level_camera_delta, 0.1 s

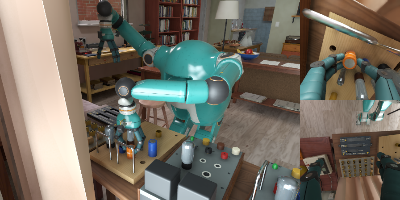R -218 199 1118, 0 100 0, 75 0 -66, 126, tips 0 -75 146, 12 74 147, -12 74 147. L -69 459 692, 5 100 -1, -95 5 31, 27, tips 0 24 145, 12 -21 147, -12 -21 147. Base. Camera 520, 0 36 93, 100 -1 0

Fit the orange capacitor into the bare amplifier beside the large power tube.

L500500500500500500485t500494498i500505498m500505498
